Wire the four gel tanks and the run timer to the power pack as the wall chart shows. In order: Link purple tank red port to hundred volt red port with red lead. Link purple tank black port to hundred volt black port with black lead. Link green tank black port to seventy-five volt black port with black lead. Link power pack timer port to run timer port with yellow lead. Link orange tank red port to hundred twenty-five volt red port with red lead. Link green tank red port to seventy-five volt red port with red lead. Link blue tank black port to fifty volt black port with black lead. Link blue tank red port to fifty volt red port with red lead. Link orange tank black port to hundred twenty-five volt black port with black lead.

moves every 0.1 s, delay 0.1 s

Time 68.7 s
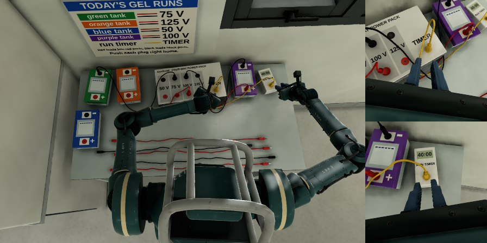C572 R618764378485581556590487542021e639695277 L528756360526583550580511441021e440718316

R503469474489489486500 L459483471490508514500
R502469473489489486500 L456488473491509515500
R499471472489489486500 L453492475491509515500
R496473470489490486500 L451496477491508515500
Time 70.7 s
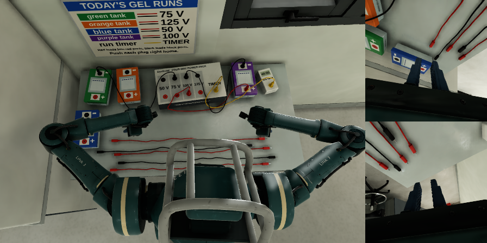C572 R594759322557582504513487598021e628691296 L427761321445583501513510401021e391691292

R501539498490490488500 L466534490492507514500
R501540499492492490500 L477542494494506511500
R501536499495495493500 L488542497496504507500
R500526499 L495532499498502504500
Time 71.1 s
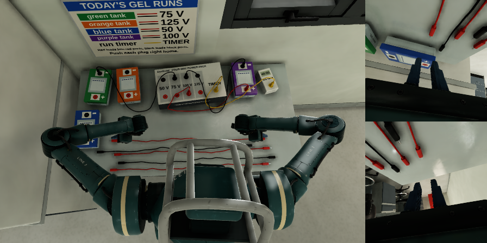C572 R594776321570572501499499600021e619701305 L414776317431572499502501400021e393699294

R500515500499499500500 L499518500
L501507500
hold
hold
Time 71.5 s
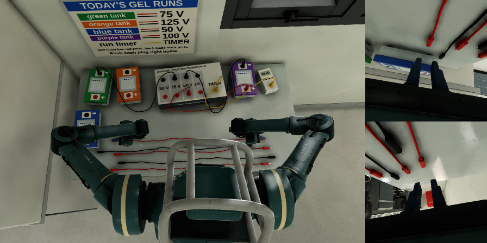C572 R594781321571571501498500600021e618703306 L414783317429570499501500400021e395702295

R500500500 L500500500
hold
R503505500 L496505500
R509514499 L490514499
R511524499500501500500 L487523498500501500500
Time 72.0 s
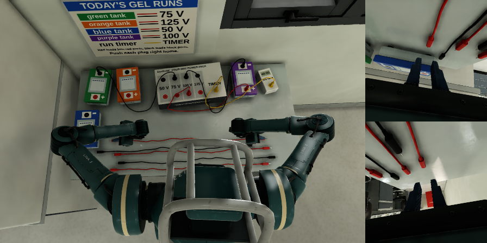C572 R595783321570571501498500600021e618703305 L413785317429571499501500400021e395703295

R508531499 L491531498
R504529499 L496530500
R501522500 L499522500
R500512500 L500512500
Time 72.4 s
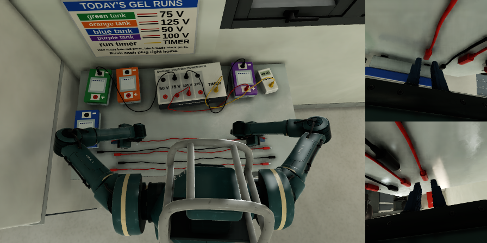C572 R598795321571571501499500600021e616709306 L409797317429570500500500400021e396708295

R500505500
hold
hold
hold
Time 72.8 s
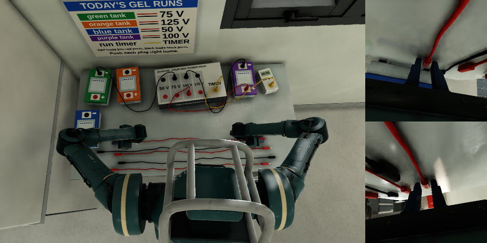C572 R598796321570571501499500600021e616710306 L409798317429570500500500400021e397709295

hold
R500501500 L502502500
R501503500500500500479 L503502500500500499479
R501503500 L504502500
hold
L502502502500501499500
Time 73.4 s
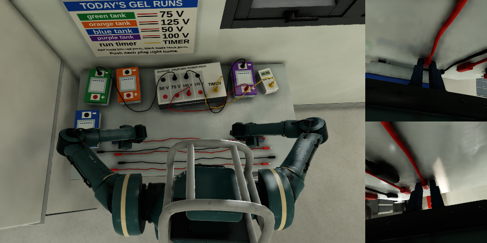C572 R598797321571571502499499600012e616710306 L410798316429570499501500400012e397709296

R500500498 L502501502
R495492499500502500500 L504497502501500498500
R490481500502503502500 L507492501502498496500
R484469501507506505500 L508486501505495494500
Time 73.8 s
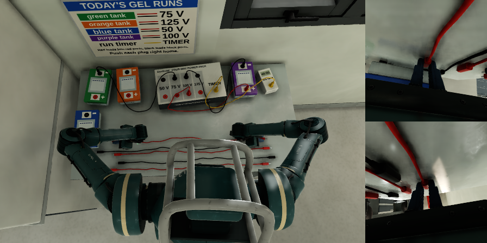C572 R597795321570571501500499600012e616709306 L411797317430571500500500400012e397708295

R481464500510510507500 L509483501507493491500
R480464502512512508500 L509483503508492489500
R480467503512513508500e506483498 L508484505509492489500
R479470504512513508500e503485500 L507486507509491489500
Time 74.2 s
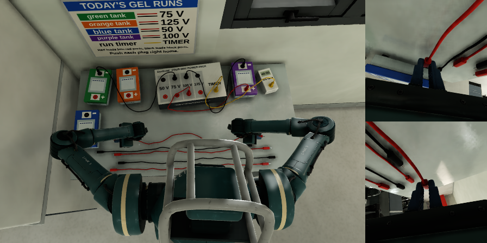C572 R589780321562578503515485598012e620702304 L415791317440580501511509401012e391703290

R477472506512513509500 L507487509509491489500
R476474508512513509500 L506488510508491489500
R475476509512512509500 L505488511508492489500
R473478510512512509500 L504489513509492489500
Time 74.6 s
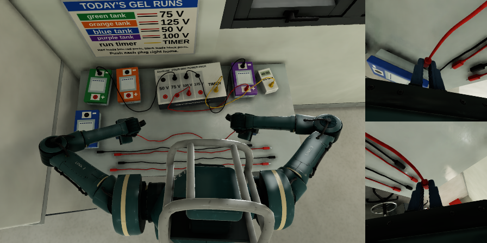C572 R578767324551586507538470588012e620698305 L418784322455589505528519406012e386700284

R473479511512512509500 L504490514509492489500
R472480513512513509500 L504491514509491489500
R471481513512512509500e487490511 L504491514509491488500
R471482513512512508500e485484513 L503492515509492488500
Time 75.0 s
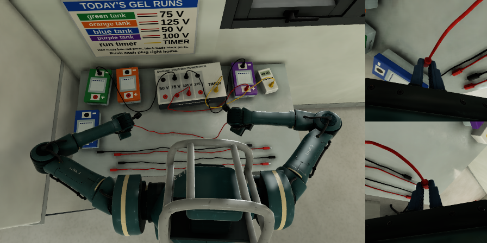C572 R568760328543589513555463575012e616695308 L420781327467594511541525412012e383698278

R471483514512512508500e485486512 L503492515509492489500
R471484515512513509500 L503492515509491489500
R471485515512512510500 L503493515509491489500
R470485515513512509500 L502493515509492489500
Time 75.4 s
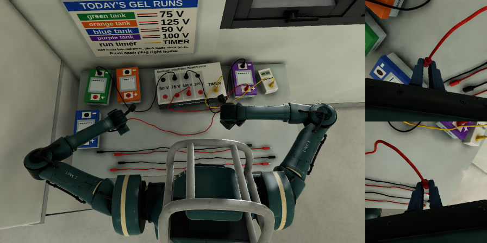C572 R555752334535591522572459557012e610691313 L421777333481596520556527422012e381697273

R470485516513512509500 L502493515509492489500
R470486516512512509500 L502493515509492488500
R470488516512512509500 L502494515509491489500
R469489517513513509500 L503493516509491489500
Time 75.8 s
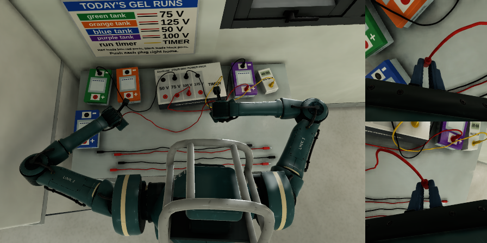C572 R541746341527590534586462533012e602691318 L422774341495595532571526435012e379697269

R469490517513513509500 L503493516509492489500
R469491518512512509500 L502494516509492489500
R469493518512512509500 L502494516509491489500
R470497519513512509500 L502494516509491489500
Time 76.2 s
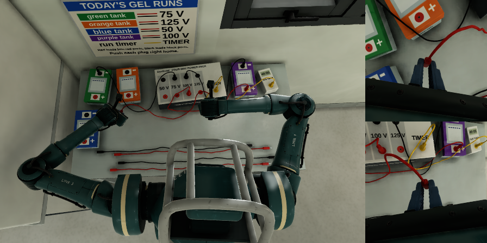C572 R530742348523587544594468512012e591691322 L423772346504591542581522446012e378697266

R471501520513512509500 L502495516509492488500
R473508521513512509500 L502496516509492488500
R477516521512512509500e478512504 L502495517509492489500
R485525518512512509500e483516502 L503496517509491489500
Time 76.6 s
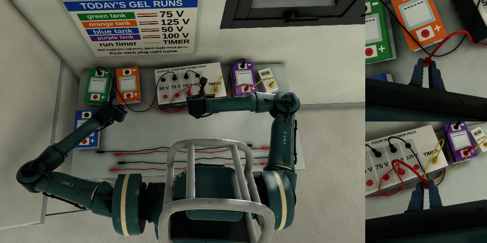C572 R518744356521580556598481490012e580695324 L424770353513583554590513459012e378698265

R492531516512512509500 L503498517509491489500e501502503
R498538514512511508500 L503503517508492490500
R501541513510509507500 L502507517507493491500
R502535510506506504500 L502509512505496495500
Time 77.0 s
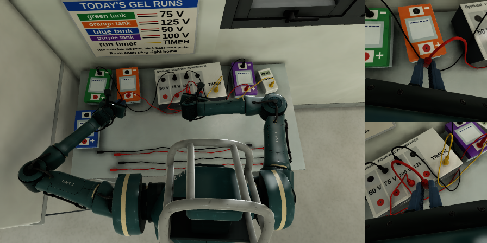C572 R515760364523572566595498470012e576705324 L426771361518573566596501472012e379700267

R502524506503502502500 L501508506502498498500
R501512503 L501505502
hold
R501501500
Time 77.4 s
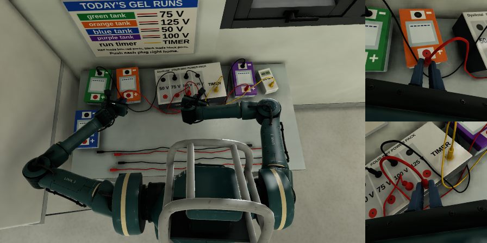C572 R515766366522570567595500468012e576709323 L426773363518571568597500474012e380701268

hold
hold
hold
R503501509 L502501508501500500500
R507503518501500499500 L504503517
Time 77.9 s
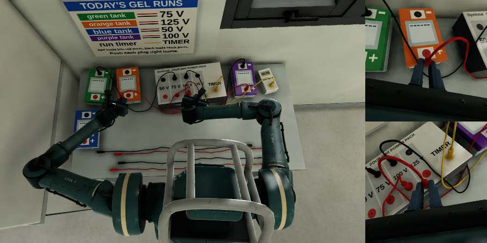C572 R516766367522571567595500468012e576709323 L426773364518571568597500474012e380702269

R509504522502500499500 L506505521501500499500
R507505519 L505505519502500499500
R505504514501500500500 L504505513
R503504509 L503505508
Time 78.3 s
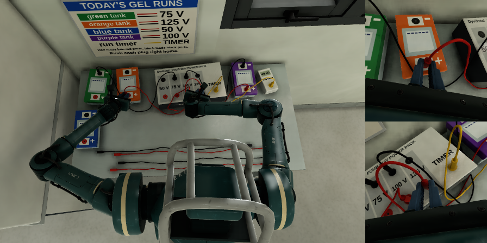C572 R519768375523569568595500468012e577710323 L428775371519569569597500474012e383704275

R502505504 L501505504
R501506501 L500505501
R500506500 L499505500
R499505500 L500505500
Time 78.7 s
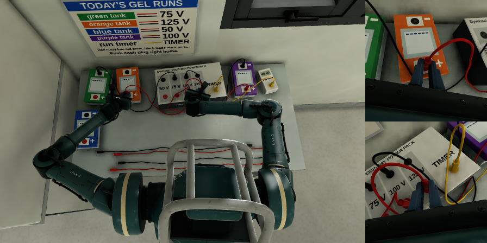C572 R519770376523569569595500468012e577711322 L429777373519569570597500474012e383706276

L500504500
hold
hold
hold
R500505500 L500505500
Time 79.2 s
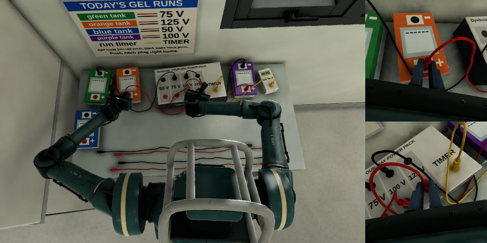C572 R519771376523569569595500468012e577711322 L429778372519569570597500474012e384706276

R500508499 L500509500
R500512499 L499512500
R500514499 L499514500
R500515499 L499515499
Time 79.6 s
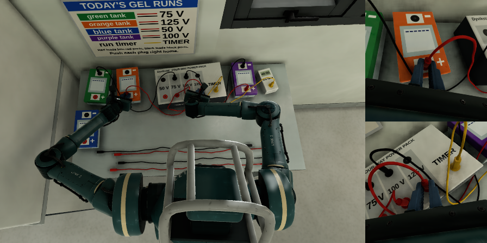C572 R519773376523567570595501468012e576712322 L429780372519568571596500474012e384708276

R500517499 L499517499
R500514499 L499517499497500501500
hold
R500506499 L499506499e501496504
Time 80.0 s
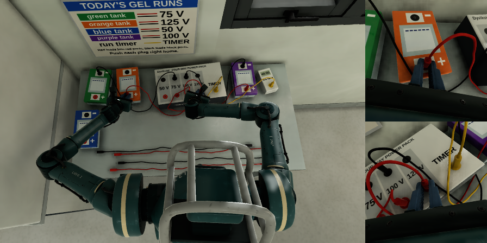C572 R519774376524567571595501468012e576713322 L429781373519567571596500474012e384709277

R500500500 L500500499e500492504
R500499500 L500498499
hold
hold
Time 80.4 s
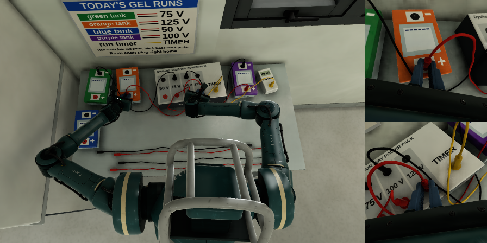C572 R519774376523569569595500468012e576712322 L429781373519569570596500474012e384707277

R500499499500500500510 L500498499500500500510
R500499499500500500509 L499498499500500500509
hold
hold
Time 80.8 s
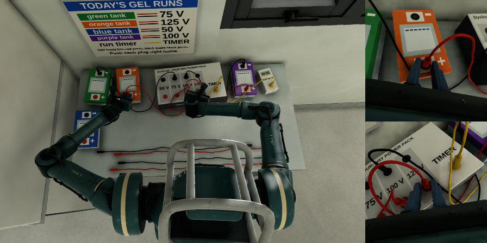C572 R519773376523569569595500468021e576712322 L429780372519569570597500474021e384706277

R500499499 L500499500
R498490494499499499500 L499493495499501501500
R496480488498498498500e502487503 L498485490498502503500
R494471482494494496500e501478505 L497478486495504506500
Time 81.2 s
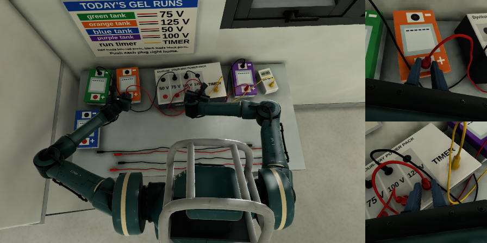C572 R518769373523570568595498469021e577710323 L428777370519571568596501472021e383704276

R493467478490490493500e502474505 L496475483493506509500
R494467478488488491500e502475504 L496476482491508510500
R496470478487488490500 L496478482490509511500
R499472477487488491500 L496479482490509511500
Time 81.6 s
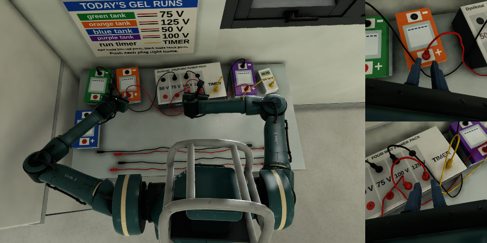C572 R516756364522577560598483486021e578700324 L426767363514580558592511462021e380697272

R502473476487488491500 L496479482491509511500
R507476474487488491500 L496479482491508511500
R511480473487488491500 L496479481491508511500
R518486473488488491500e507493499 L496481480490509511500e499488497
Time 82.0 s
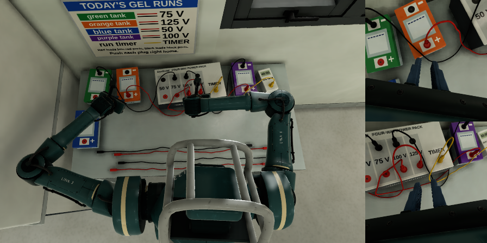C572 R518746353522584549595470508021e581692324 L424758355507588546584520449021e379693269

R523492473488488491500e519490496 L496481479490509511500e501492500
R528499474487487491500e522487494 L497483478491508511500e500492498
R530504476487487491500e522482493 L497486475491508511500e499493496
R531507478487488490500e520488493 L497488474491508511500
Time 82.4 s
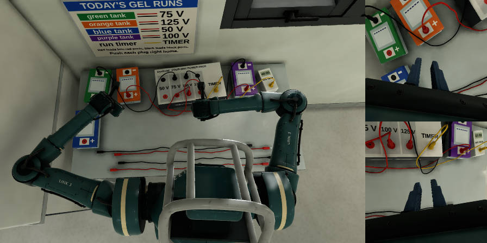C572 R529744342526589538587461531021e590687322 L423751346497594534573525436021e379689268

R531509479487488491500e522496492 L498491473491508511500
R531511480487488491500e521500492 L499496472491508512500
R532512482487488491500 L500501471491508512500
R532512483488488490500 L501505471490509511500
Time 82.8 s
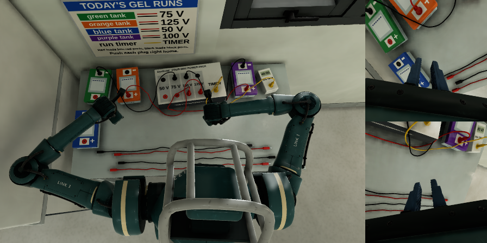C572 R543749334532591526574458553021e599686318 L422749334484596523560528425021e379688267

R531513482488488491500 L502508472490509511500
R531514483487488491500 L502510473491508511500
R532514484487488491500 L502512474491508511500
R532514484487488490500 L502514475491508511500
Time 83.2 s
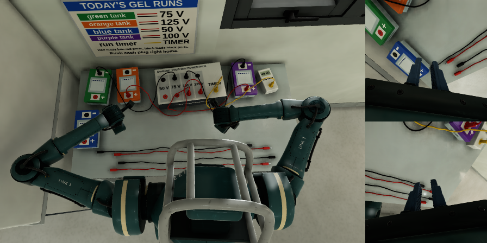C572 R556754327541590516557461572021e607687315 L422753323471595513545526415021e379688270

R532514484488488490500 L502515476491508512500
R531515485488488491500 L503515477491508512500
R531515485488488491500 L503516477491508511500
R532515486487488491500 L503517478491508511500e509502521
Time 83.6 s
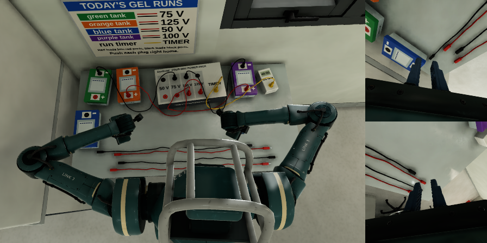C572 R569761321551586509538469587021e613690311 L423759313457590506531521407021e382690277

R532515486487488491500 L502518479491508511500
R531515486488488491500 L502519481491509511500
R531516486488487491500 L502520482491509511500
R531516487488487491500 L502521484491508511500
